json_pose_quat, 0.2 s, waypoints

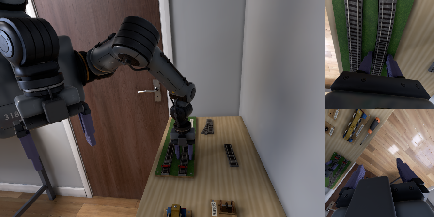R 392 -13 318, 0 0 -100, 0 -100 0, 94. L 307 414 25, 0 1 -100, 79 61 0, 41. Base. Camera 783 -71 522, -71 59 -37, 66 74 -10
{"right": {"position": [0.392, -0.013, 0.318], "rotation": [0.000, 1.000, 0.000, 0.000], "gripper": 0.094}, "left": {"position": [0.307, 0.414, 0.025], "rotation": [0.001, -0.440, -0.898, -0.003], "gripper": 0.041}, "base": [0.000, 0.000, 0.000]}

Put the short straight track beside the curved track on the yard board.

{"left": {"position": [0.307, 0.414, 0.043], "gripper": 0.081}}
